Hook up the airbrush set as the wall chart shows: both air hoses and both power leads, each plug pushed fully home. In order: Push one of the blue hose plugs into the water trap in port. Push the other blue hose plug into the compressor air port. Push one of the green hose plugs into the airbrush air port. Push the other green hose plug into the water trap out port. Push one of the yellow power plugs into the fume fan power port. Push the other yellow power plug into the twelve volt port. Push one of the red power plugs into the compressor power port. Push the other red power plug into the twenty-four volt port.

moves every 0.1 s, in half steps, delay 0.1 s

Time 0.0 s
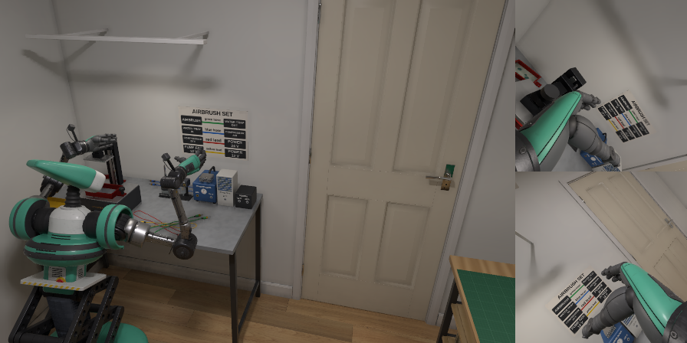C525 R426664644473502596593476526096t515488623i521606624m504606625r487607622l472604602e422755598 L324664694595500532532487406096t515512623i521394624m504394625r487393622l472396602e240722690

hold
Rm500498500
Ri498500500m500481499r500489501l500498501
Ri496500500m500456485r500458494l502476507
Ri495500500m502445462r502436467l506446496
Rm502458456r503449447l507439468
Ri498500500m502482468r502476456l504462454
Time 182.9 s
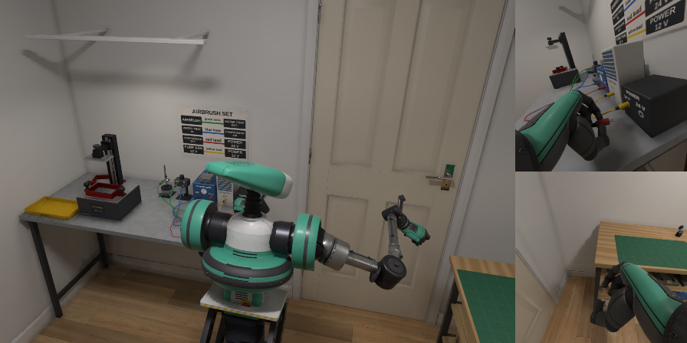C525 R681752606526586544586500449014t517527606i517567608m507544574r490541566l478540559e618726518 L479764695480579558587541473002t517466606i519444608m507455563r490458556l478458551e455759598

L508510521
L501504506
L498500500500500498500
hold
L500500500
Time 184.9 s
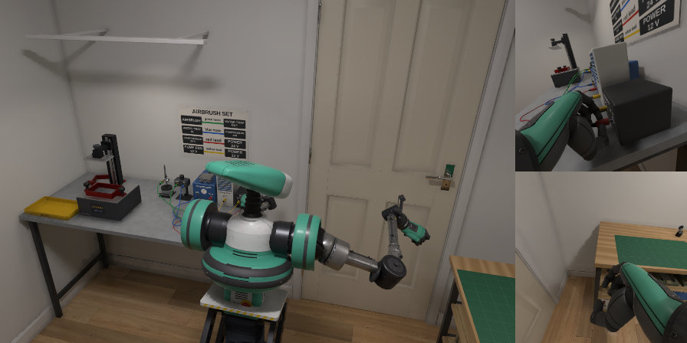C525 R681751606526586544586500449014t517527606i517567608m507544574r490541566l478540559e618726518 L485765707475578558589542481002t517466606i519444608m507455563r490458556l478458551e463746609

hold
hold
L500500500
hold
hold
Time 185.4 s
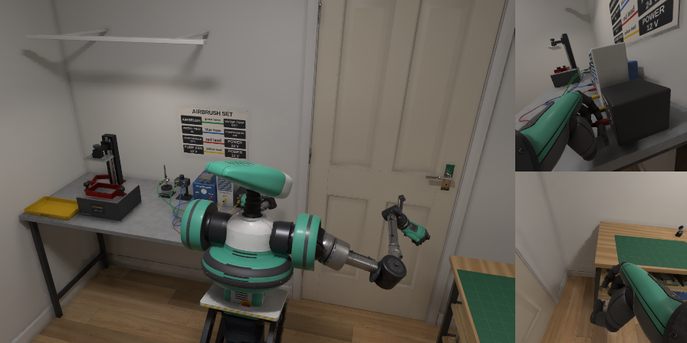C525 R681751606526586544586500449014t517527606i517567608m507544574r490541566l478540559e618726518 L485765708476578558589542481001t517466606i519444608m507455563r490458556l478458551e464745610

hold
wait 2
L502500502t503487493i503513493r500499500
L503500506t503484491i503515490
L503500510
L505500514t503483491i503516490
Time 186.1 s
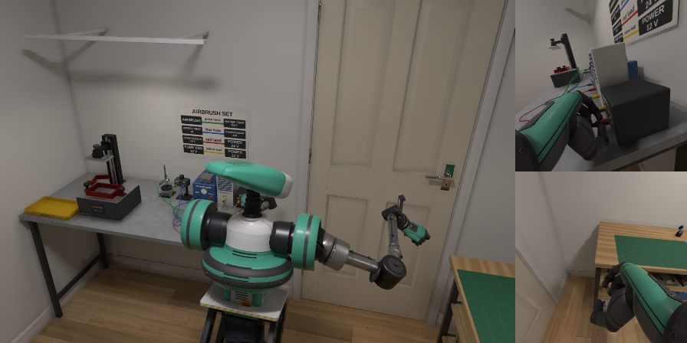C525 R681751606526586544586500449014t517527606i517567608m507544574r490541566l478540559e618726518 L485765708476578558589542481001t517466606i519444608m507455563r490457556l478458551e464745610

L506500516e507480513
L506500518e506478516
L506500516e505480514
hold
hold
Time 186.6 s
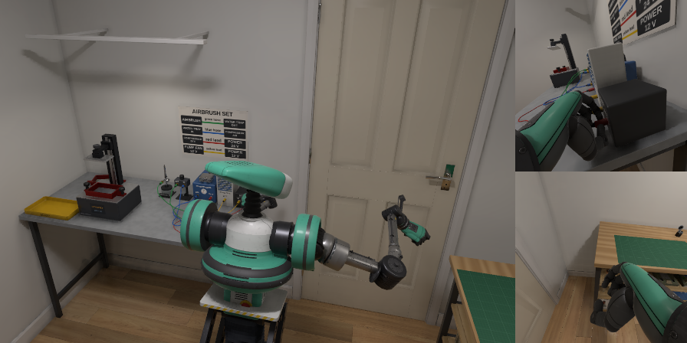C525 R681751605526586544586500449014t517527606i517567608m507544574r490541566l478540559e618726518 L485765710475578558589542481001t515465606i519444608m507455563r490457556l478458551e465742612

L503500512
hold
L503500510
L500500504
L500500500500500500500
L498500496
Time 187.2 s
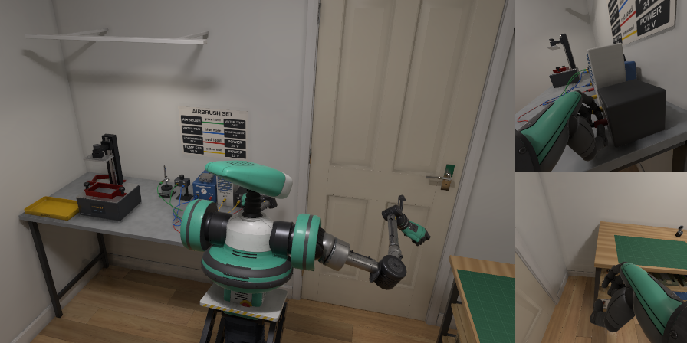C525 R681751606526586544586500449014t517527606i517567608m507544574r490541566l478540559e618726518 L485765710476578558589542481001t515465606i519444608m507455563r490457556l478458551e464742612

L497500494
hold
hold
Lt504484491
L500498500t502492496i501508495
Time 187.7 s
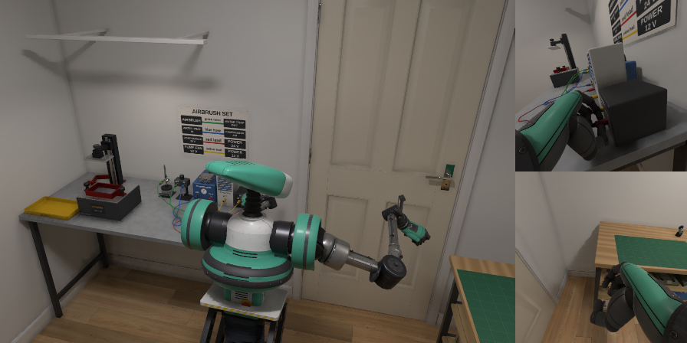C525 R681752606526586544586500449014t517527606i517567608m507544574r490541566l478540559e618726518 L485765709475578558589542481001t517465606i520444609m507455563r490457556l478458551e464743612

Lt499500500i500501500
Lt500501500i500499500
L500496496t500502500i500498500
L500486484t500502499i500498499
L503474470500502500500t500503500i500497499
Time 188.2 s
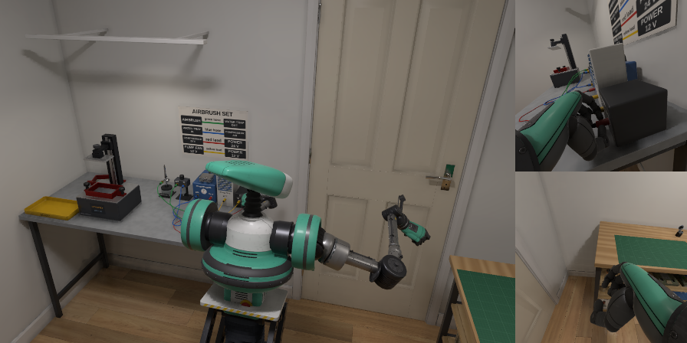C525 R681752606526586544586500449014t517527606i517567608m507544574r490541566l478540559e618726518 L485764709475578558589542481004t517468607i520442609m507455563r490457556l478458551e464743612

L506462455500504500500t500508501i499490500m500501505r500501502l500501501
L503456445500508500500t500506501i498492500m500501506r500502506l501502505
L494458436500516500500t501503500m500500506r500502504l500502504
L483462427500524500500t501499499m499500506r500503504l501502504
L477468424500530500500m499500505r500501505l500501504
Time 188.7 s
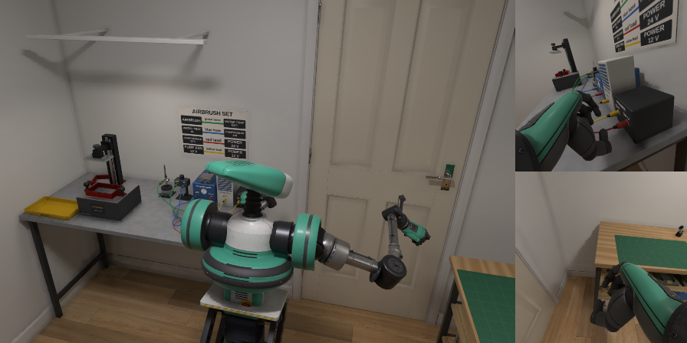C525 R681752606526586544586500449014t517527606i517567608m507544574r490541566l478540559e618726518 L486755695481578560587542473015t517474607i518433608m507456569r490459560l478460555e455750607

L475470426500534500500m500501504l501500504e429548449
L475472428500532500500e446548437
L478474434500530502500m500500501r500500502e454540438
L481478448500524502500m500500501r500500501e456522458
L487486465500518500500
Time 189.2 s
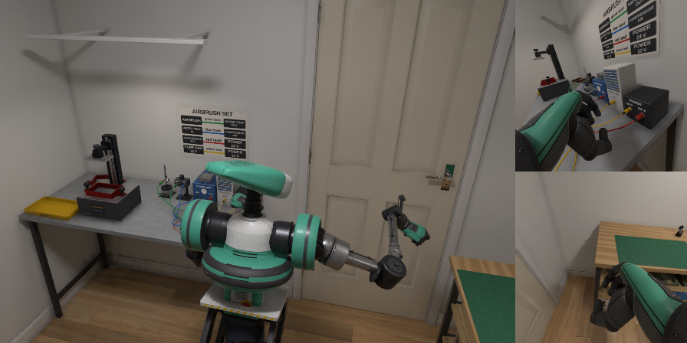C525 R681752606526586544586500449014t517527606i517567608m507544574r490541566l478540559e618726518 L480747676499578563575542449013t517473606i518433608m506456574r490460566l479461559e438762594

L492492483
hold
hold
hold
L500500500
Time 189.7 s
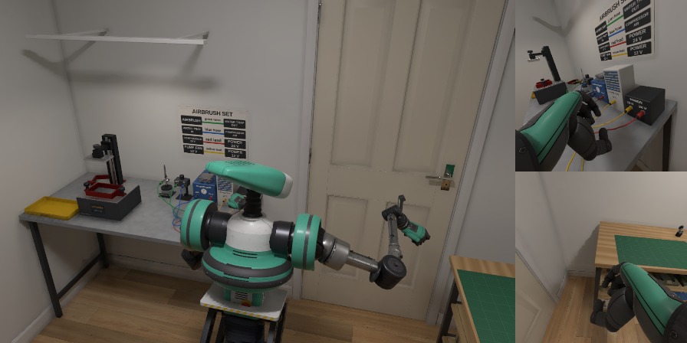C525 R681752606526586544586500449014t517527606i517567608m507544574r490541566l478540559e618726518 L479746673502578563572542445013t517473606i518433608m506457574r490460566l479461559e433764590

hold
hold
hold
hold
hold
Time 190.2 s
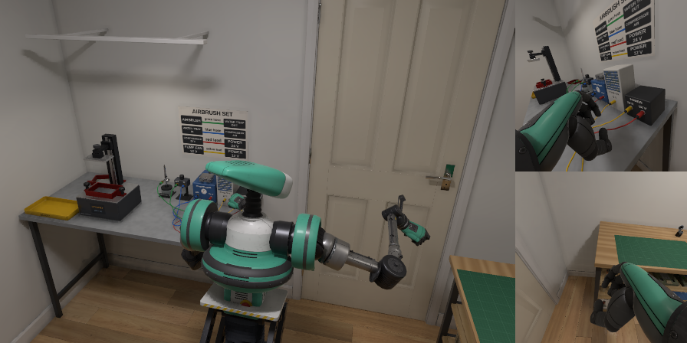C525 R681752606526586544586500449014t517527606i517567608m507544574r490541566l478540559e618726518 L479746673502578563572542445013t517473606i518433608m506457574r490460566l479461559e434764590

hold
hold
hold
hold
hold
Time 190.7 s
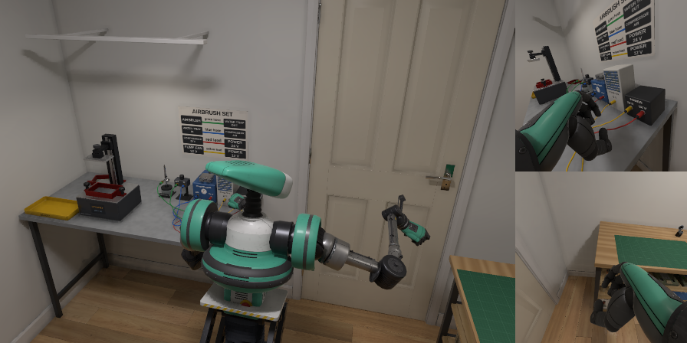C525 R681752606526586544586500449014t517527606i517567608m507544574r490541566l478540559e618726518 L479746673502578563572542445013t517473606i518433608m506457574r490460566l479461559e434764590

done
